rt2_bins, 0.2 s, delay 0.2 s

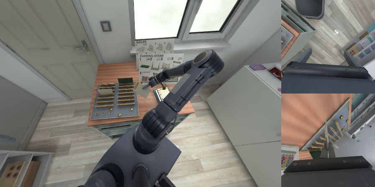R 337 -420 125, 46 65 -61, -36 76 54, 3. L 471 357 301, 0 0 -100, 0 100 0, 110. Base. Head -46 56. Camera 22 -52 756, 39 -40 -83, -72 -69 0

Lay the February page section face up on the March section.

0 111 113 126 151 132 111 255 128 128 128 128 128 128 0 128 128 128 128 128
